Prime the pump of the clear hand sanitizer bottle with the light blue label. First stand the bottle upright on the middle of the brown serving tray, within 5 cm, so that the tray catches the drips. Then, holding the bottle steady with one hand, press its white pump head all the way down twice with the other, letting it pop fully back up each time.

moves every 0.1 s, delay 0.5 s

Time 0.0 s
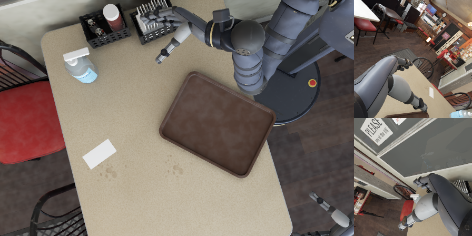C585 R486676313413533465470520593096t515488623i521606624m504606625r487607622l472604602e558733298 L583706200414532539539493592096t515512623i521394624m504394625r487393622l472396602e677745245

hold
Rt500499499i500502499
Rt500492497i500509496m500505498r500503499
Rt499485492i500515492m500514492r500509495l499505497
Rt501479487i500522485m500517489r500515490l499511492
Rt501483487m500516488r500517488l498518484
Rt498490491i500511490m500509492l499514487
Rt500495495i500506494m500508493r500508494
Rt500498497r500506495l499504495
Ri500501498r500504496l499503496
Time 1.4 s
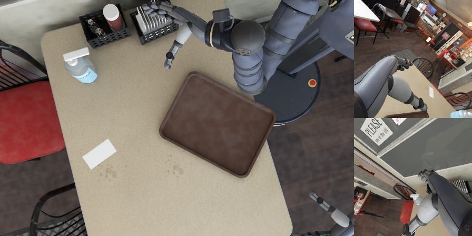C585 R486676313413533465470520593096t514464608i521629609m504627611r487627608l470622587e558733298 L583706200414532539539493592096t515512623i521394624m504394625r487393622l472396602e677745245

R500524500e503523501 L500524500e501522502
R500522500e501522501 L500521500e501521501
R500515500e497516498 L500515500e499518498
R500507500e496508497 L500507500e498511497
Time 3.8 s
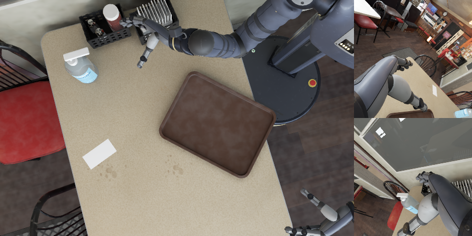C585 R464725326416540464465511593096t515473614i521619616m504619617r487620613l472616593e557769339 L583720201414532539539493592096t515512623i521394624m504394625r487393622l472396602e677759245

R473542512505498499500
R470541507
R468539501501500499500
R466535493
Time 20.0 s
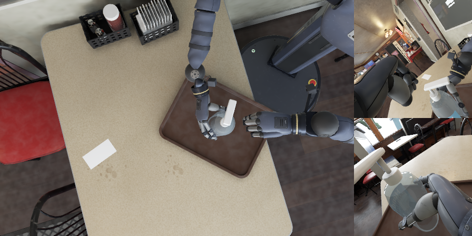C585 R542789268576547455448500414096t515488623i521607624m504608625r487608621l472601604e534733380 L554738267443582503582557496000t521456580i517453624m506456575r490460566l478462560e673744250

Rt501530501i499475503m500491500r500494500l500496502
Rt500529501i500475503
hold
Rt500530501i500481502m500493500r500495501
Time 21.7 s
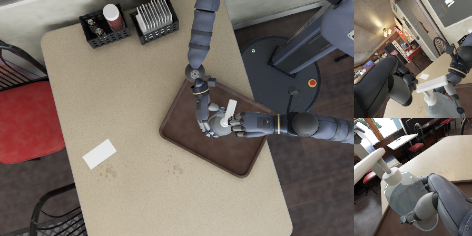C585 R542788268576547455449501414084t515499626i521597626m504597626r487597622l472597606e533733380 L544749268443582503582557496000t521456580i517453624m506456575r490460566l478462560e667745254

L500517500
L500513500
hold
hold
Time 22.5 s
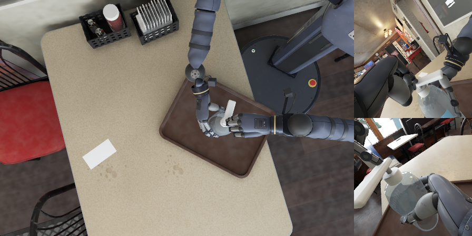C585 R542788268576547455449501414084t515499626i520598626m504597626r487597622l472597606e533733380 L544757268442581503581558496000t521456580i517452625m506456575r490460566l478462560e669747256

hold
hold
L500504499
L500497499
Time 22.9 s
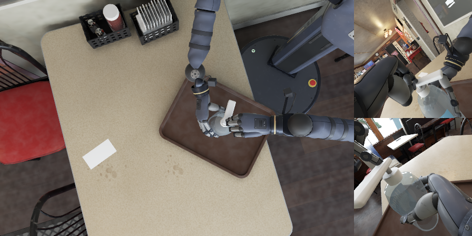C585 R542788268576547455449501414084t515499626i520598626m504597626r487597622l472597606e533733380 L544757268442581503581558496000t521456580i517451625m506456575r490460566l478462560e669747256

L499488500
L499483500
L500484500i500501500
Rt499529501i500483502m500493501 L500487500
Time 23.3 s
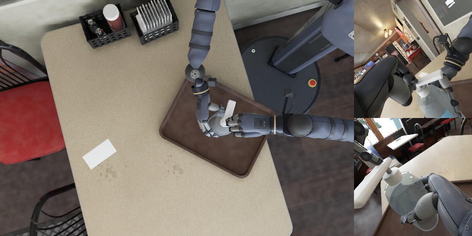C585 R542788268576547455449501414084t515499626i520598626m504597626r487597622l472597606e533733380 L544757268442581503581558496000t521456580i517451625m506456575r490460566l478462560e669747256

L500492500i500499500
hold
L501504499
L500510499i500501500
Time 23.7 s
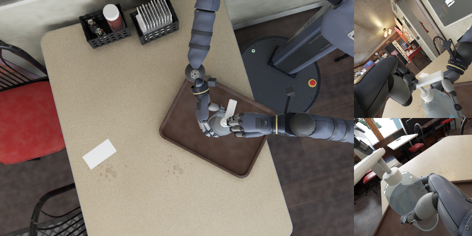C585 R542788268576547455449501414084t515499626i520598626m504597626r487597622l472597606e533733380 L544751268443582503582557496000t521456580i517453624m506456575r490460566l478462560e668746255

L500515500
L500517500i500501500
L501517500i500499500
L501518500
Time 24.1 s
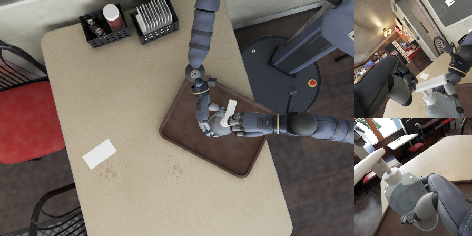C585 R542788268576547455449501414084t515499626i520598626m504597626r487597622l472597606e533732380 L544749268443582503582557496000t521456580i517453624m506456575r490460566l478462560e667746254

L500516500
L500513500i500498501
L500511500
L500510499
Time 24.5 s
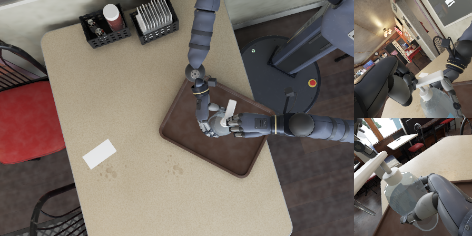C585 R542788268576547455448501414084t515499626i520598626m504597626r487597622l472597606e533732380 L544755268443582503582557496000t521456580i517452624m506456575r490460566l478462560e668747255

L500504499i500501500
L499496499
L499488500i500502499
L499484500i500502499
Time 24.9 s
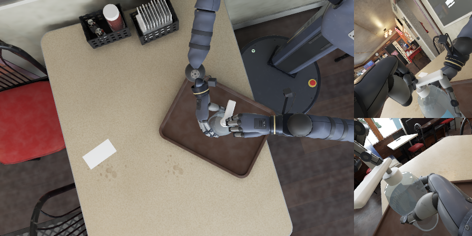C585 R542788268576547455448501414084t515499626i520598626m504597626r487597622l472597606e533732380 L544757268442581503581558496000t521456580i517451625m506456575r490460566l478462560e669747256

L499483500i500502499
L500483500i500502499
L500482500i500500501
L500483500
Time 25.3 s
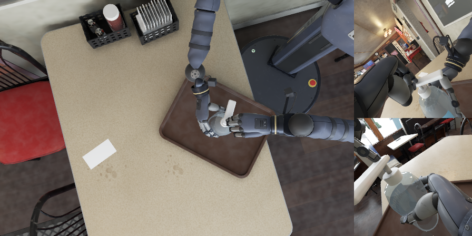C585 R542788268576547455448501414084t515499626i520598626m504597626r487597622l472597606e533732380 L544756268442582503582558496000t521456580i517451625m506456575r490460566l478462560e669747256

L500490499
L501497500
L501499500
hold
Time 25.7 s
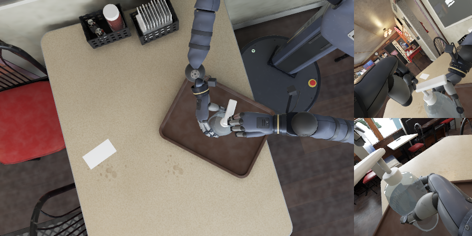C585 R542788268576547455448501414084t515499626i520598626m504597626r487597622l472597606e533732380 L544748268443582503582557496000t521456580i517453624m506456575r490460566l478462560e667746254

hold
hold
L500501500
L499501499
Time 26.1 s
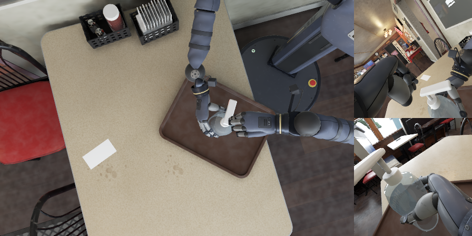C585 R542788268576547455449501414084t515499626i520598626m504597626r487597622l472597606e533732380 L544744268443582503582557496000t521456580i517453624m506456575r490460566l478462560e665745253

hold
L500500500
hold
hold
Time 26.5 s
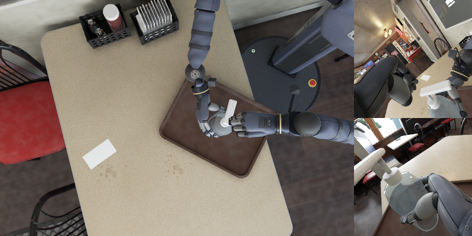C585 R542788268576547455448501414084t515499626i520598626m504597626r487597622l472597606e533732380 L544744268443582503582557496000t521456580i517453624m506456575r490460566l478462560e666745253

Rt499514501i501492501m500496500r500498500 L501496500
R500499499t500499500i500499500m500499500r500499500 L502491500
Rt500499500i500502500m500502500r500502500l500501499 L505487500
R500498500t500498500i500500501m500503500r500503500l500503499 L509484499
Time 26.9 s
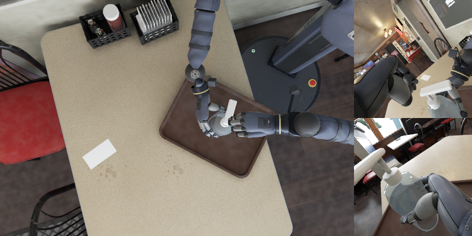C585 R542788268576547455448501414084t515499626i520598626m504597626r487597622l472597606e533732380 L544744268443582503582557496000t521456580i517453624m506456575r490460566l478462560e665744253

R498498502t500499500i500501501m500504500r500504500l500504498 L514482499
R494498503t500494498i500507498m500509499r500509499l500508496 L519482500
R490498506t501483492i500515492m500517493r500514496l500515490 L523483500
R486496509t502475486i501525483m500519490r500522489l499517487 L526485500
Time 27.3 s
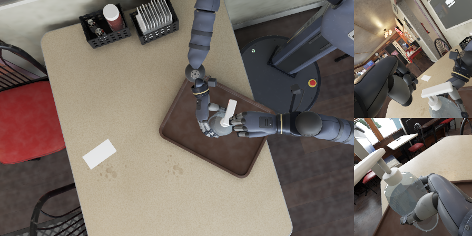C585 R542788268576547455448501414086t515496625i521598625m504597626r487597622l472597606e533732380 L544741268443582503582557496000t521456580i517453624m506456575r490460566l478462560e665744253

R478493513t499480489i501519487m500513491 L527487500
R471490517t497491493i501510492m500510493 L527488500
R466486519t499499498i500501500r500504496 L526489499
R464482520i500499501 L525490499
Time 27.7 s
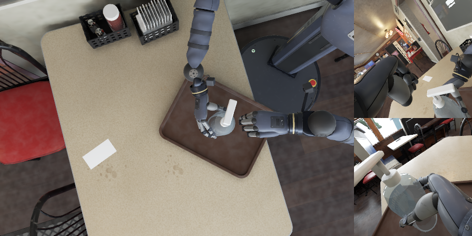C585 R540788269576547455448500414096t515491624i520604625m504604626r487604622l472603603e533732381 L551734268443582503582557496000t521456580i517453624m506456575r490460566l478462560e668743250

R466479519l499504497 L521493500
R471479516 L517494499
R478483512l499504496 L513495499
R486488508l500503497 L509497500
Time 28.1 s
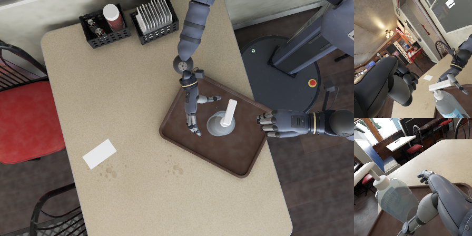C585 R529784276576547455448500414096t514469612i521625611m504622615r487623611l472615594e532729384 L563728267443582503582557496000t521456580i517453624m506456575r490460566l478462560e676743247

R493494504l500502498 L505499500
hold
hold
hold
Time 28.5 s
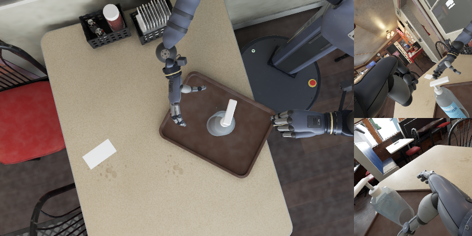C585 R515775284575548455448500414096t515470612i521624612m504624614r487624609l471618591e528722388 L572725267443582503582557496000t521456580i517453624m506456575r490460566l478462560e684742245

hold
hold
hold
hold
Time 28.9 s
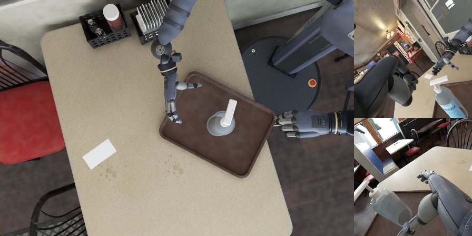C585 R513773286576547455448500414096t515470612i521624612m504624614r487624609l471621589e527719389 L574724267443582503582557496000t521456580i517453624m506456575r490460566l478462560e686741245

hold
hold
hold
hold
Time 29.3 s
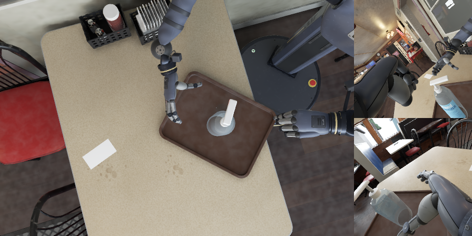C585 R513773285576547455449500414096t515470612i521624612m504624614r487624609l471621589e527720389 L574724267443582503582557496000t521456580i517453624m506456575r490460566l478462560e686741245

hold
hold
hold
hold
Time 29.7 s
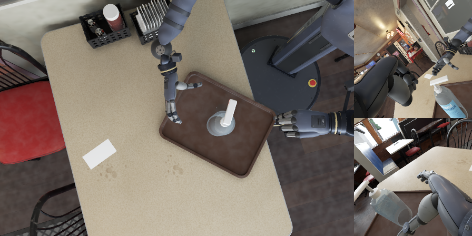C585 R513773285576547455449500414096t515470612i521624612m504624614r487624609l471621589e527720389 L574724267443582503582557496000t521456580i517453624m506456575r490460566l478462560e686741245

hold
hold
hold
hold
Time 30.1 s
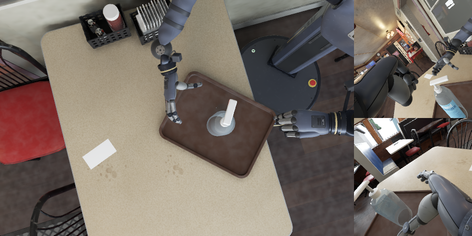C585 R513773285576547455449500414096t515470612i521624612m504624614r487624609l471621589e527720389 L574724267443582503582557496000t521456580i517453624m506456575r490460566l478462560e686741245

done
